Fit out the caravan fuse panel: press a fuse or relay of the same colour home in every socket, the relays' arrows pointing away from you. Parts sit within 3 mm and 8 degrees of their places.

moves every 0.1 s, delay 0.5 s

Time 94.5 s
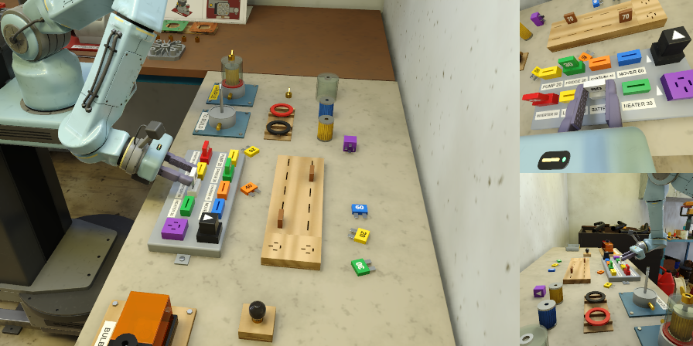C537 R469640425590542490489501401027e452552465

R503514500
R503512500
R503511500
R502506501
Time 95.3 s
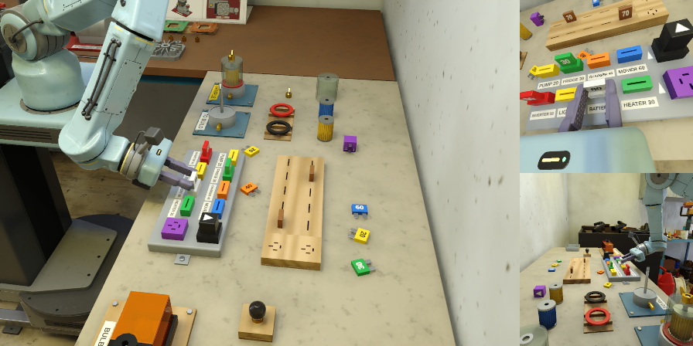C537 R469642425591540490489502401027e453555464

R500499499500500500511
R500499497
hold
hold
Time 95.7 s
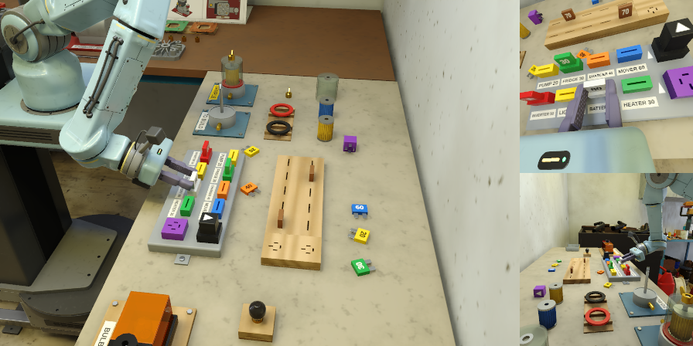C537 R469642425590543490488502401027e453554465

hold
hold
hold
R501489501501500501500
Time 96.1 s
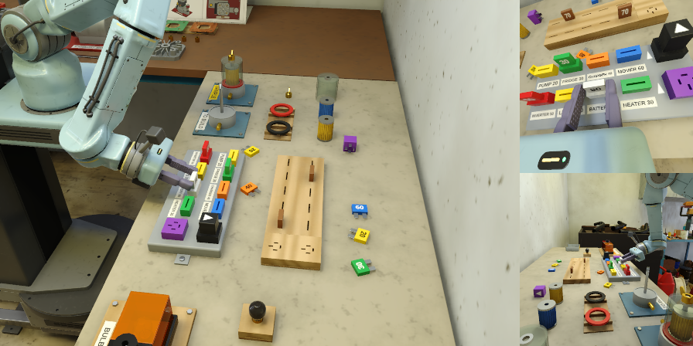C537 R469642424590543490488502401039e453554465

R503479502503500504500
R506482506506501509500
R509493511509502513495
R510499514509502514500
R510499514510502515500
R510500514510502515500
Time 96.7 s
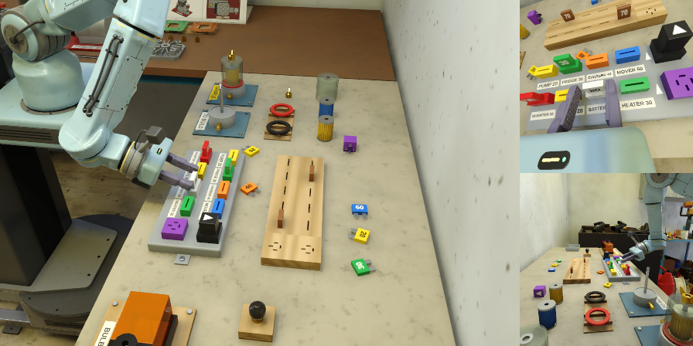C537 R469639424589544491488503401039e453550469

R510500514509503515500e508498532
R510500514509503516500e507499530
R510500514509503516500e505499527
R510500514509504515500e504499523
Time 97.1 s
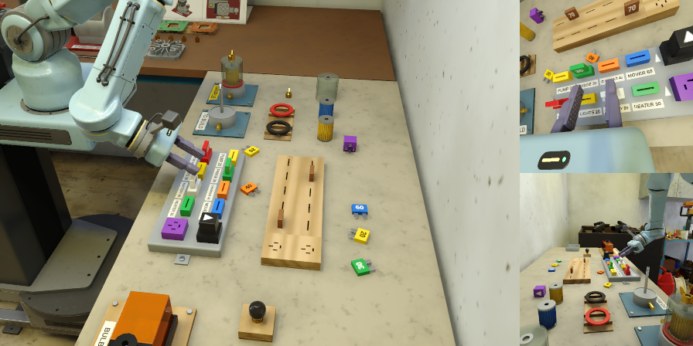C537 R473636429579561496485513402034e456545484

R510501514509504515500
R510501514508504516500
R509500514508504516500
R510500515508504516500
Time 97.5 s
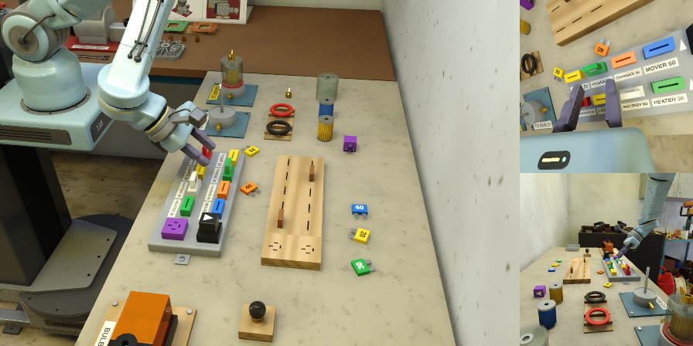C537 R477636435562578503477522405034e459544497

R510500514507504516500
R510501515507505516500
R510501515507505516500
R509502514507505516500
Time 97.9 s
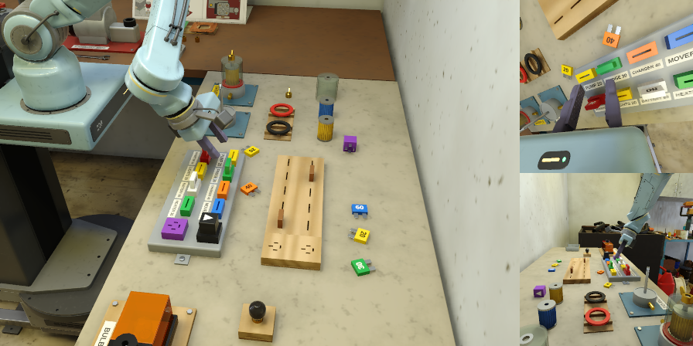C537 R481636441542590510466526410034e460545504

R510504515506505517500
R510506514506505517500e509517502
R510508514506505516500
R509510514505505517500
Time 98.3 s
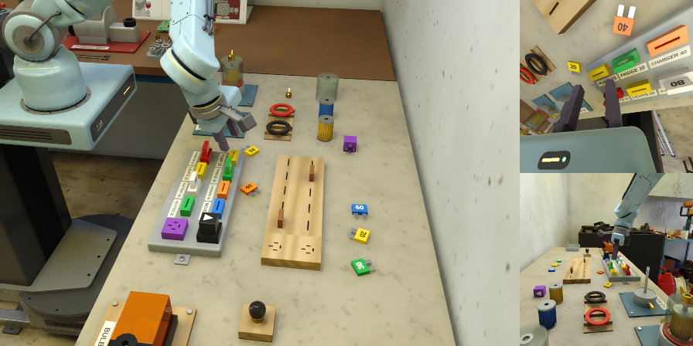C537 R485636448520596518453525415034e462547508

R509511514505504517500
R510514515505504517500
R509516513504504516500
R508515512503504514500
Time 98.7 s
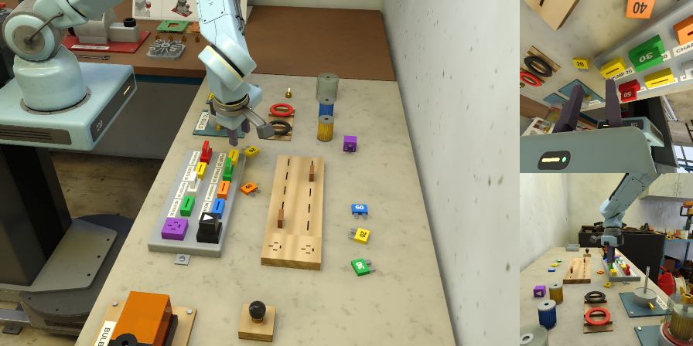C537 R489638454496597526442519421034e465554509

R506512509502503511500
R503507505
hold
hold
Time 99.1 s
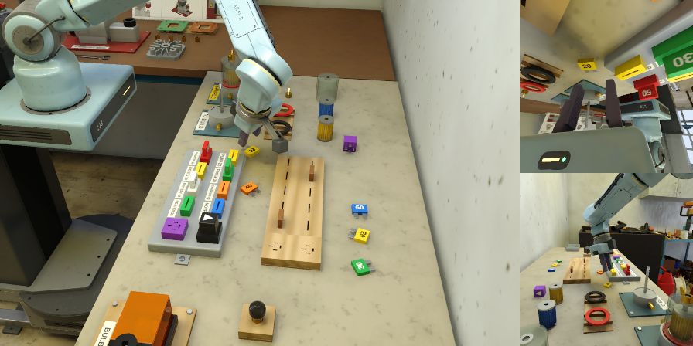C537 R493643460473591533434507425034e469562505

hold
hold
R498506502
R496512504501500501500
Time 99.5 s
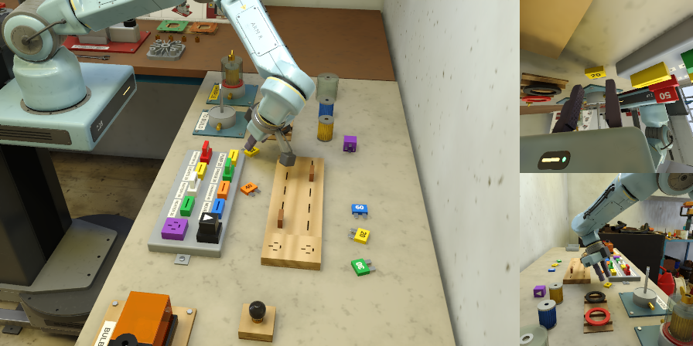C537 R495647463463586535431500428034e470567504

R495514505
R496512504
R498507502
R499503500
hold
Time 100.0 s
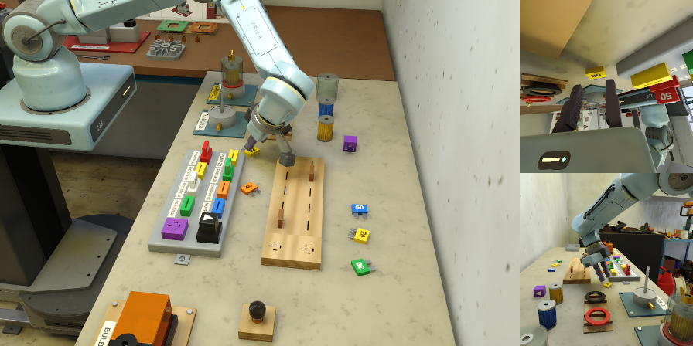C537 R494649464463586535431500428034e471568504

R500500500
R500500500500500500466
hold
hold
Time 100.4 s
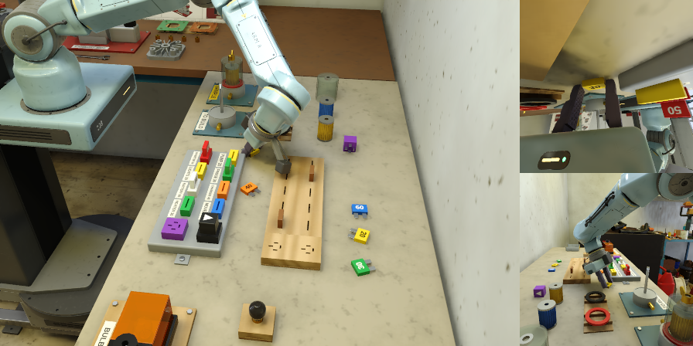C537 R493653465462585536431500428034e471570505

hold
hold
hold
hold
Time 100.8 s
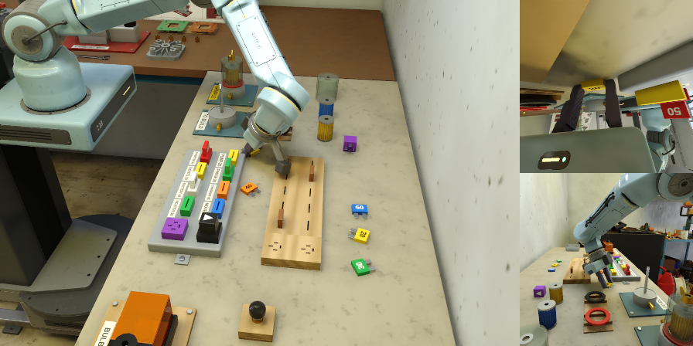C537 R492653465462585536431500428029e471570505

hold
R501488500
R500477500499500498500
R499471498498499493500
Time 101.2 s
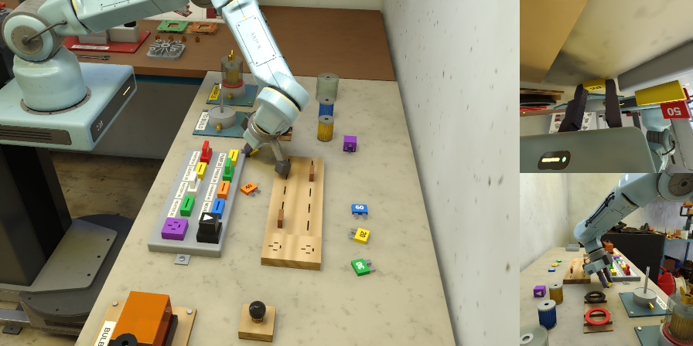C537 R492653465462585536431500428028e471570505

R498471496498497489500
R497472494497496485500e489473515
R497476494496496484500
R497480494495495484500
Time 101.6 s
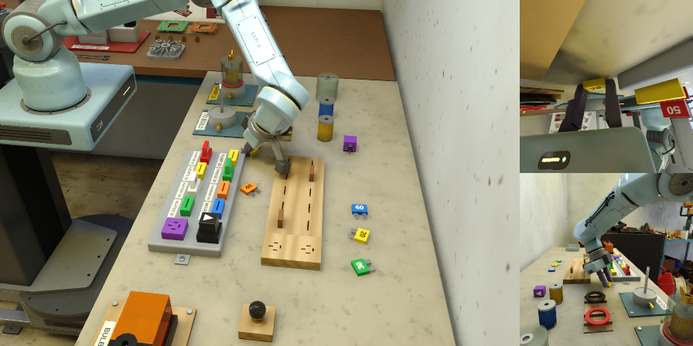C537 R493650465463586536431500428027e470566505

R497485494495495484500
R498490495495495484500
R498493494494495484500
R497496494494496484500
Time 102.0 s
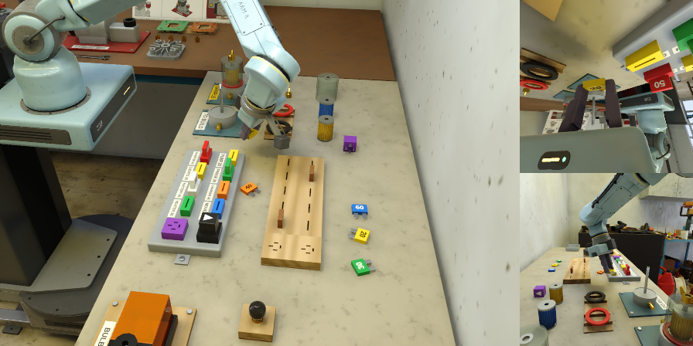C537 R492638463478592532435510425027e465554511

R498498494494495483500
R498499494493495483500
R498500494493495484500e495493504
R497500494493495485500
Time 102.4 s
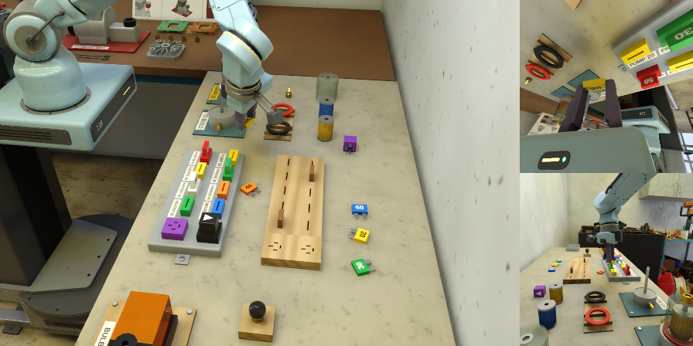C537 R491632461500597524445520419027e461546516

R497500494493495485500
R497500494492496484500
R497501494492496485500
R497502494491496485500
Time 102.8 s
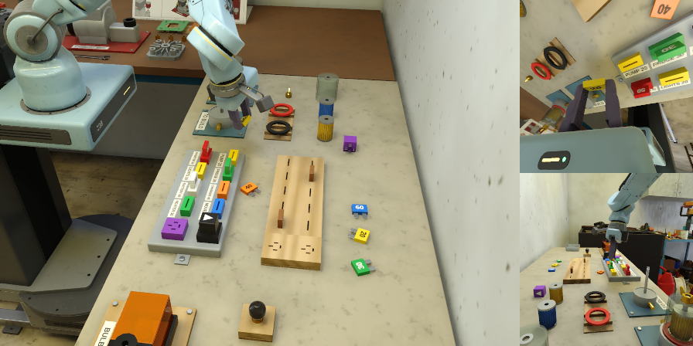C537 R490631459523596516456525414027e458542518

R498502494491496485500
R498503495491496485500e504505493
R497504494491496485500
R497506494490496485500
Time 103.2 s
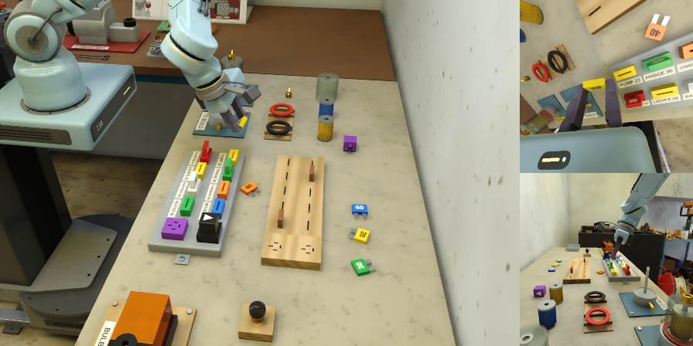C537 R489631456544589508468524409027e456539517

R497507494490496485500
R498508495490497486500
R498508494490498487500
R498508495492498488500
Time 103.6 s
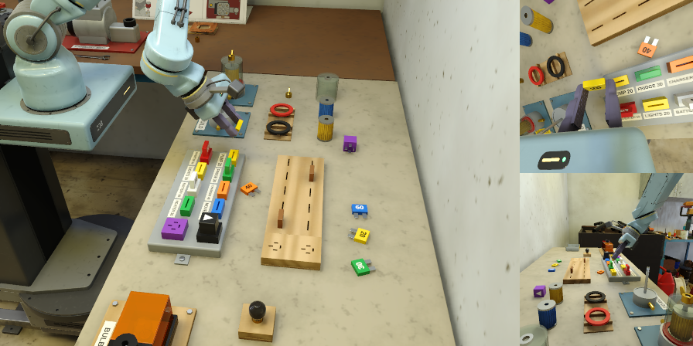C537 R488633453563577500478518404027e457540514

R498507496494498491500
R498504498496499495500
hold
hold
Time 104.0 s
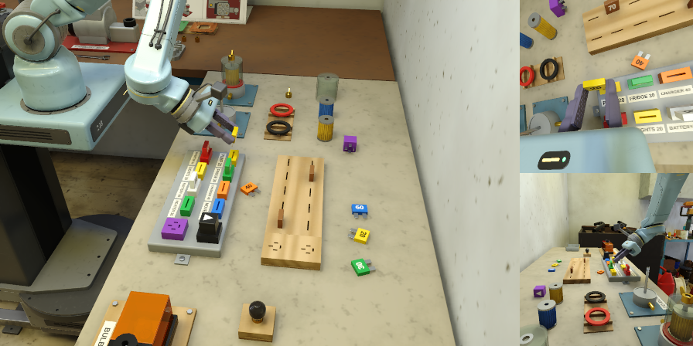C537 R487636451579561493486508401027e460545506

hold
hold
R501502501501500500500
R501505501
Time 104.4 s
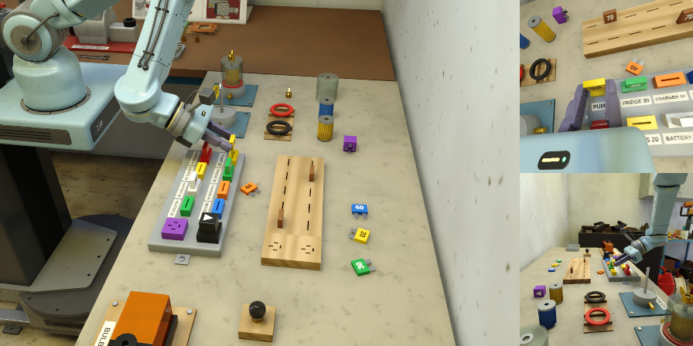C537 R486638449585551490488501401027e462548501

R501509501
R500510501
R500506500
hold
hold
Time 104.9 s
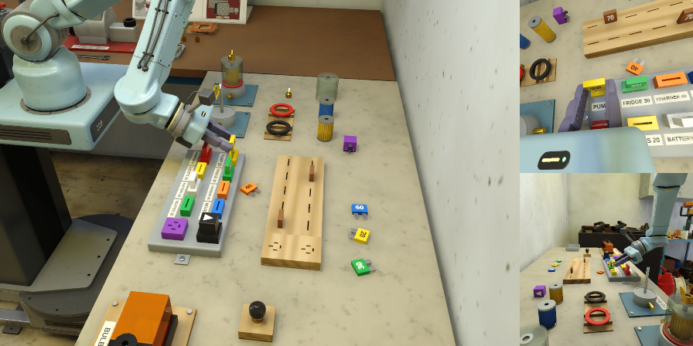C537 R486639450585551491488502401027e462549501

R500503501
hold
R501508501
R501512501
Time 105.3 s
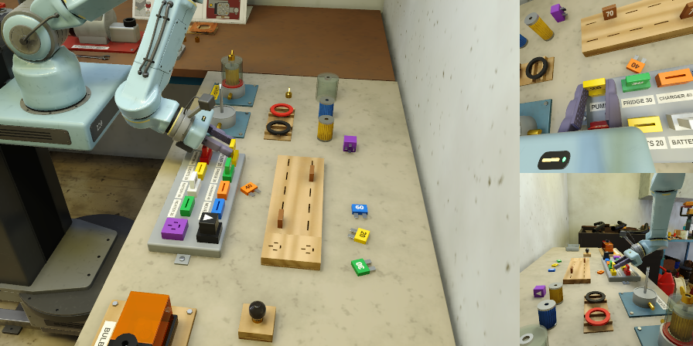C537 R486641450586550491488502401027e463551499

R502513501
R503515501
R503514501
R503511501
R502505501
R501499501
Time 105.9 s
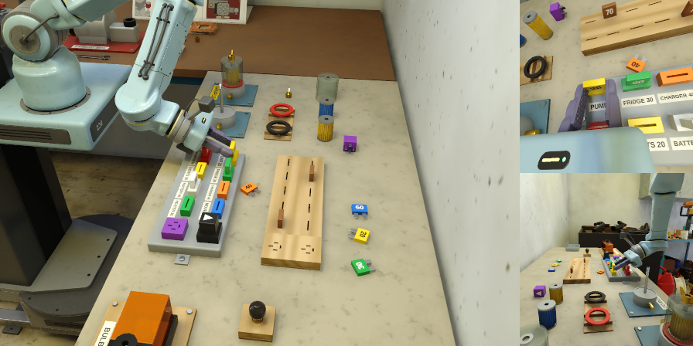C537 R486642450586549491488503401027e464552498

R501498501
hold
hold
R500498500500500499511
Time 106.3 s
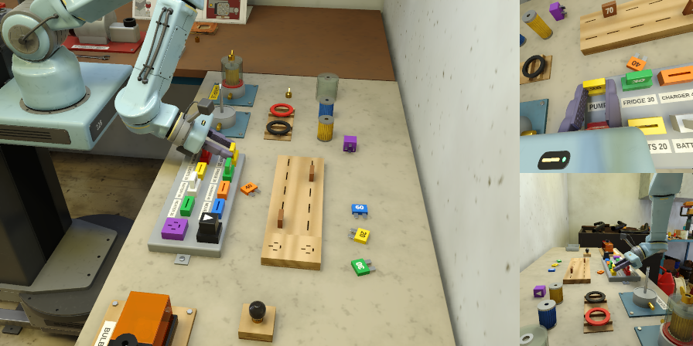C537 R486643450587549491488503401027e464553498

R500498498
hold
hold
hold
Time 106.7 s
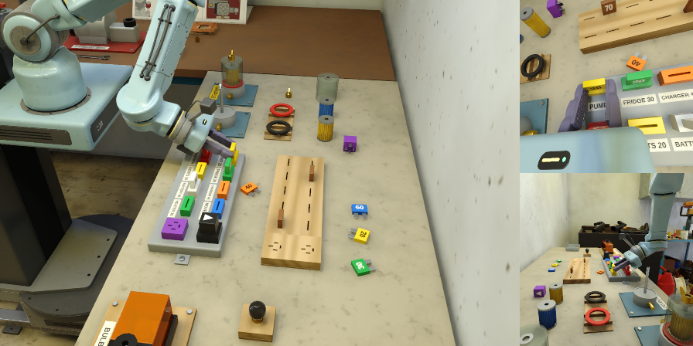C537 R486643450585552491488502401027e464552499

hold
hold
R500488498501501502500
R501478495503502504500
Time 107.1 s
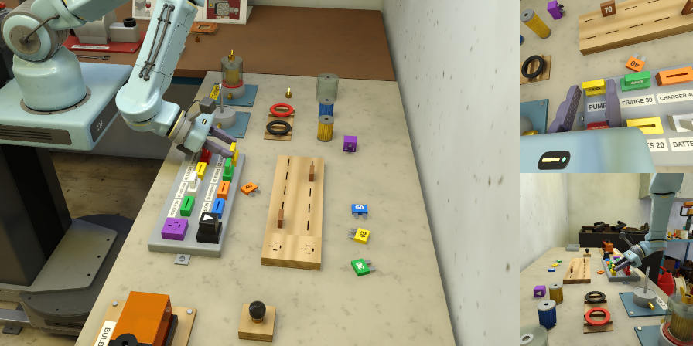C537 R486642449586551491488502401039e463552499

R502482493506504508500
R503494490508506512495e497492518
R503498490509508514500
R503499490509509514500
R503500490508509514500
R504500490508510514500
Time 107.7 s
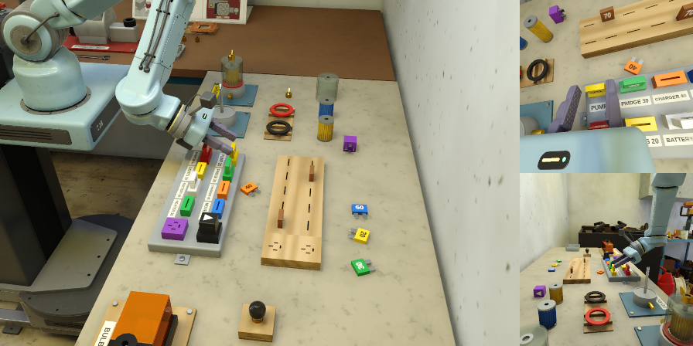C537 R486637448583555491486505401039e460546503

R504500490507510514500
R503500491507510514500
R503501491506511514500
R503502490506511514500e506508503
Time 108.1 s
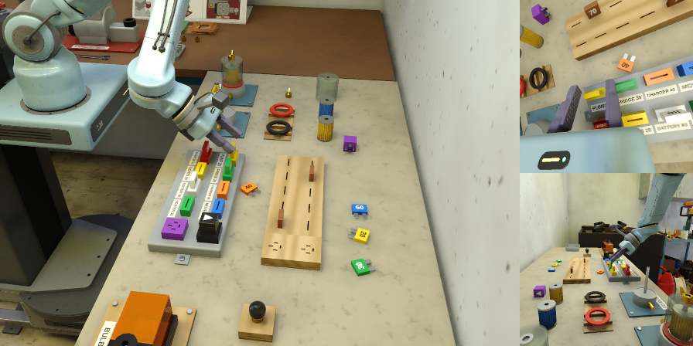C537 R488636443569572490472513405039e460544508

R503504491505511514500e508513502
R503506491505512514500e509515500
R504507492504512513500e510518499
R503509492503511513500
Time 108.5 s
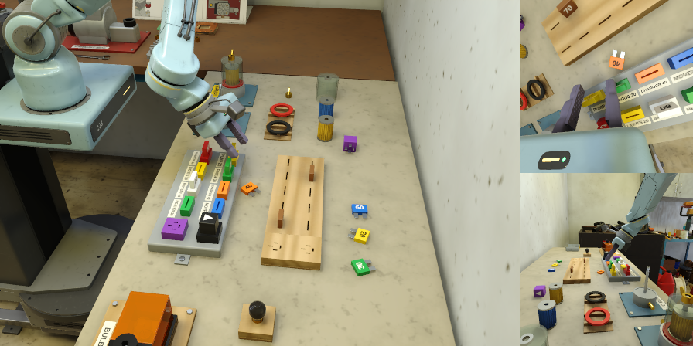C537 R489636439550586490455515412034e460544510

R502510493502510511500
R502508494501508508500
R501505497501504505500
hold
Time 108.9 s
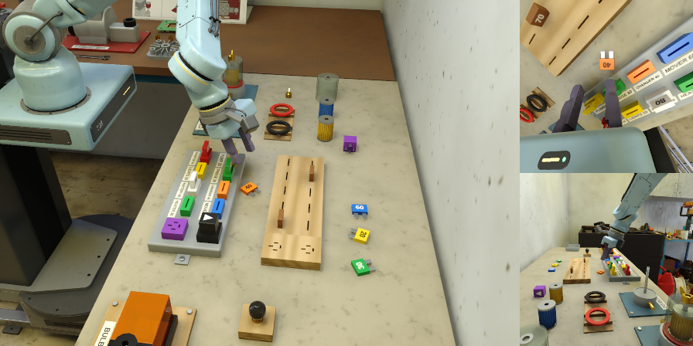C537 R491638435528595489438510422034e463550510

hold
hold
hold
R502510499
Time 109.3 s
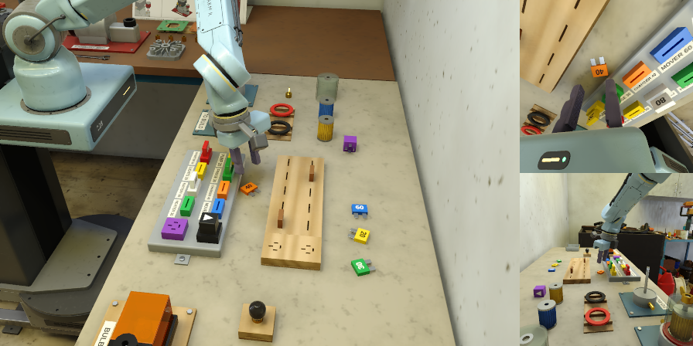C537 R492642432512599489428501431034e467557509

R503520498500501499500
R503524498
R502522498
R502518498
R502514499
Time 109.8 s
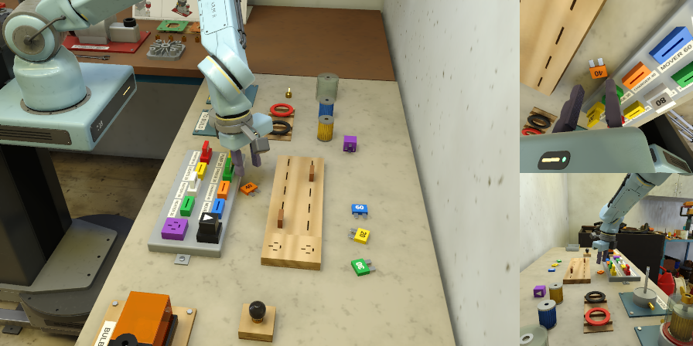C537 R492642432511599489428501431034e467558508

R501506500
hold
R499501500500500500466
hold
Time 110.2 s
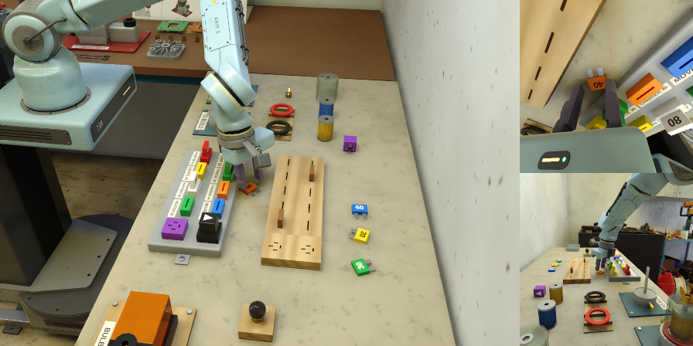C537 R493652431512599489427501432034e469564506

hold
hold
hold
hold
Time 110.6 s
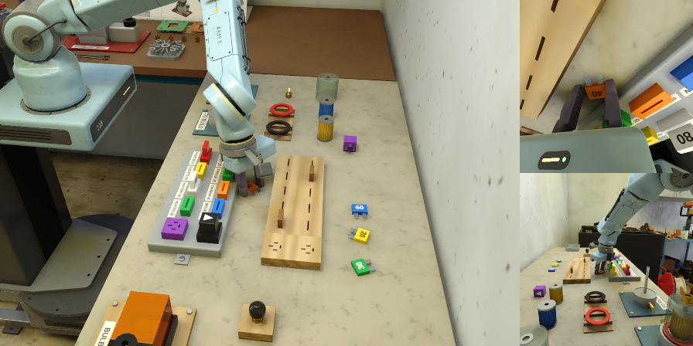C537 R494654431512599489427502432034e470565506

hold
hold
R504486498500503500500
R510472497500507500500
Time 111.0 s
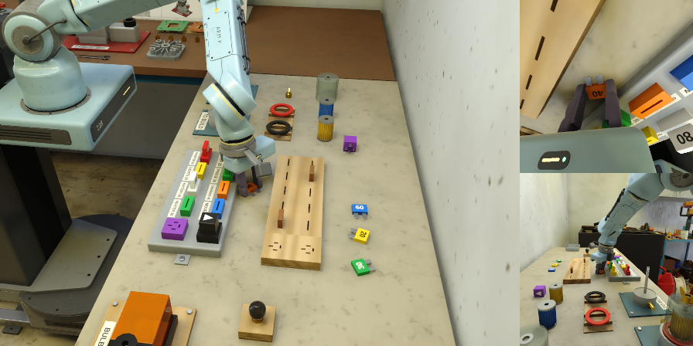C537 R493654431512599489427502432028e470565506

R517474496500512500500
R523487495500516501500
R525498493500517501500
R522504494500516500500
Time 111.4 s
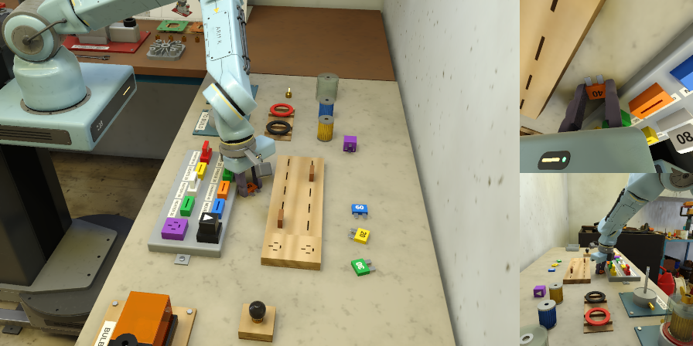C537 R493654431512599489426501432027e469564506

R515511496500511499500
R508514498499506499500
R503509499
hold
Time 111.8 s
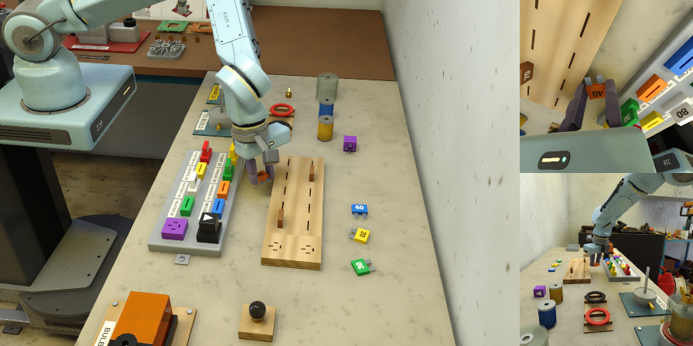C537 R502645429508599487415501448027e470565505

hold
R499502500500500500511
R498502499
hold
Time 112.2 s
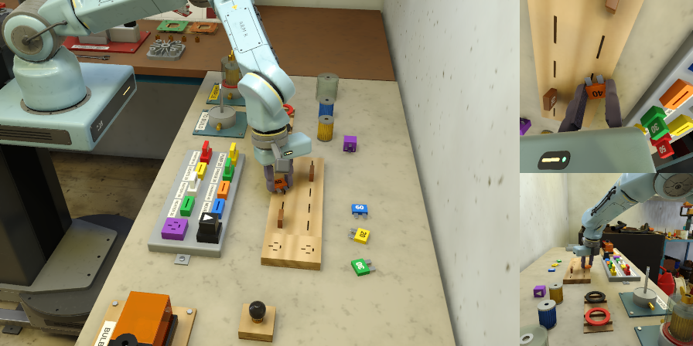C537 R507649428507599485408501461028e471570504

hold
hold
hold
hold
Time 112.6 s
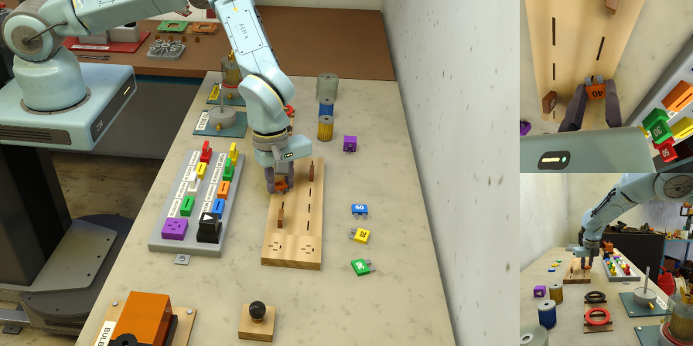C537 R507649428507599485408501461036e471570504

R496487500498500500500e499495509
R494474502495500498500
R496470506490500495500
R497477508486500494500
R498486509483500494500
R498495509483500494500
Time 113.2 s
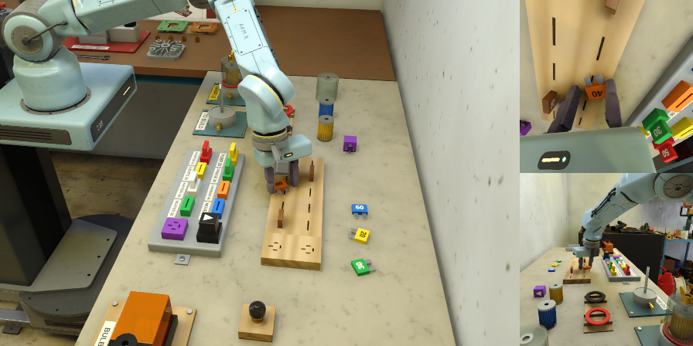C537 R506648427507598484408500461039e471569505

R498502509484500494500
R497504508484500494500
R497505507486500495500
R498506505490500496500
